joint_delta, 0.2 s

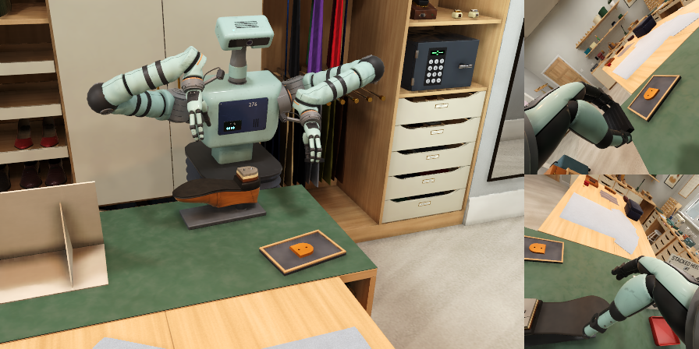R joints 93 86 -40 128 -138 129 -127, 422 -238 282, 9 24 -97, 85 -52 -6, 81, tips 13 -10 103, 18 89 104, 3 90 105. L joints 117 63 -92 127 -153 76 -104, 509 66 183, 32 -12 -94, -93 16 -33, 45, tips 13 -12 105, 18 -68 105, 3 -69 105. Torso joints 225. Base. Camera 1745 -621 785, -83 36 -42, 39 92 2

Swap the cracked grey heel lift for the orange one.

R508450468523473492510500t500500500m500500500 L501499500500499502501485t504461486i498527493m501515497 B500500500
